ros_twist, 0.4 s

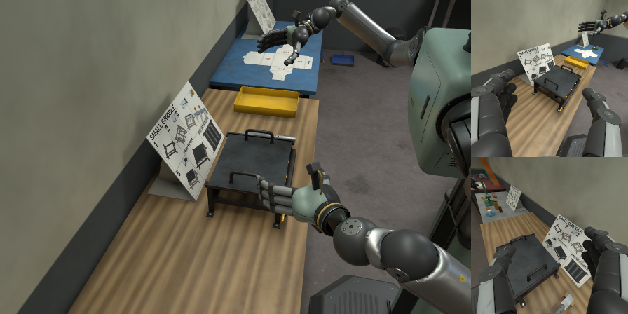R 536 -357 450, 59 75 -31, 81 -57 17, 112, tips 0 -66 146, 23 63 147, 0 63 147, -23 63 147. L 413 253 416, 54 -80 -25, -82 -56 3, 111, tips 0 66 145, 23 -63 147, 0 -63 147, -23 -63 147. Base. Camera 392 841 933, 18 -76 -62, -97 -23 -1

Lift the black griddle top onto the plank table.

right_twist: {linear: {x: 0.005, y: 0.121, z: -0.158}, angular: {x: -0.64, y: 0.14, z: -0.17}}
right_gripper: {position: 0.085}
right_thumb: {thumb_x: 0.000, thumb_y: 0.018, thumb_z: 0.000}
right_index: {index_x: 0.000, index_y: -0.035, index_z: 0.000}
right_middle: {middle_x: 0.000, middle_y: -0.035, middle_z: 0.000}
right_ring: {ring_x: 0.000, ring_y: -0.035, ring_z: 0.000}
left_twist: {linear: {x: 0.144, y: -0.125, z: -0.035}, angular: {x: 0.15, y: -0.52, z: -0.31}}
left_gripper: {position: 0.085}
left_thumb: {thumb_x: 0.000, thumb_y: -0.018, thumb_z: 0.001}
left_index: {index_x: 0.000, index_y: 0.034, index_z: 0.000}
left_middle: {middle_x: 0.000, middle_y: 0.034, middle_z: 0.000}
left_ring: {ring_x: 0.000, ring_y: 0.034, ring_z: 0.000}
cmd_vel: {linear: {x: 0.000, y: 0.000}, angular: {z: 0.000}}
